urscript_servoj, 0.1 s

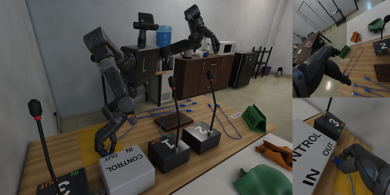R joints -30 126 -17 97 -98 58 -34, 335 -644 808, 6 -7 -100, -45 -89 4, 9, tips 16 33 125, 22 59 126, 4 55 126, -12 51 123, -28 51 110. L joints 116 7 -63 81 67 -110 66, 504 -24 1174, 0 0 -100, -100 0 0, 96, tips 15 12 123, 21 -106 124, 4 -106 125, -13 -107 122, -28 -104 102. Torso joints 219. Base. Camera 737 -928 1269, -53 74 -40, 81 58 0
servoj([-0.5177, 2.2026, -0.2948, 1.7003, -1.7028, 1.0046, -0.5978]) # right
rq_move(231) # right
set_thumb([0.016, 0.033, 0.125]) # right
set_index([0.022, 0.059, 0.126]) # right
set_middle([0.004, 0.055, 0.126]) # right
set_ring([-0.012, 0.051, 0.123]) # right
set_little([-0.028, 0.051, 0.110]) # right
servoj([2.0168, 0.1249, -1.0955, 1.4193, 1.1695, -1.9278, 1.1445]) # left
rq_move(0) # left
set_thumb([0.015, 0.012, 0.123]) # left
set_index([0.021, -0.106, 0.124]) # left
set_middle([0.004, -0.106, 0.125]) # left
set_ring([-0.013, -0.107, 0.122]) # left
set_little([-0.028, -0.104, 0.102]) # left
set_torso([0.219])
set_base([0.000, 0.000, 0.0000])

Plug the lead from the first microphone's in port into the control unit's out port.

servoj([-0.5379, 2.2108, -0.2807, 1.6831, -1.7127, 1.0006, -0.6357]) # right
rq_move(255) # right
set_thumb([0.016, 0.050, 0.119]) # right
set_index([0.021, 0.048, 0.122]) # right
set_middle([0.004, 0.050, 0.123]) # right
set_ring([-0.012, 0.049, 0.122]) # right
set_base([0.000, 0.000, -0.0001])
